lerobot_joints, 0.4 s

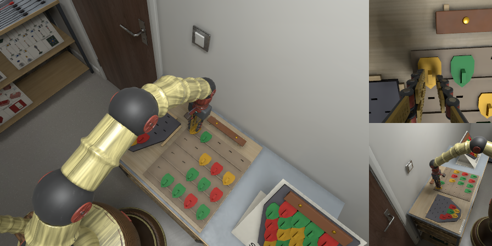R joints -3 42 24 68 0 53 3, 700 40 67, -12 -1 -99, 0 -100 1, 20. Torso joints 254. Base. Camera 284 -223 1042, 36 29 -89, 65 -76 2
{"j1.pos": -3.3, "j2.pos": 42.3, "j3.pos": 23.9, "j4.pos": 67.7, "j5.pos": 0.2, "j6.pos": 52.8, "j7.pos": 3.1, "grip.pos": 15, "t1.pos": 254.2, "forward.pos": 0.0, "left.pos": 0.0, "turn_left.pos": 0.0}

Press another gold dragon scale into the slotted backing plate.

{"j1.pos": -3.4, "j2.pos": 43.6, "j3.pos": 24.2, "j4.pos": 67.1, "j5.pos": 0.0, "j6.pos": 51.9, "j7.pos": 2.8, "grip.pos": 0, "t1.pos": 254.2, "forward.pos": 0.0, "left.pos": 0.0, "turn_left.pos": 0.0}
